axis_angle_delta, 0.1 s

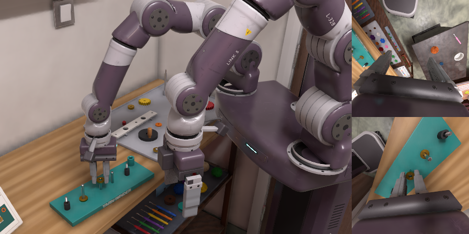R 488 -148 61, 0 0 -100, 97 -25 0, 23. L 378 169 233, 0 0 -100, 0 100 0, 94. Base. Camera 623 717 743, -33 -81 -48, -93 36 5

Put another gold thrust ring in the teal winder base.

right position: 0.0 -0.1 -0.4; gripper: 0.0
left position: 0.0 0.0 0.0; rotation: 0.09 -1.00 0.04 0.1
base: 0.0 0.0 0.0
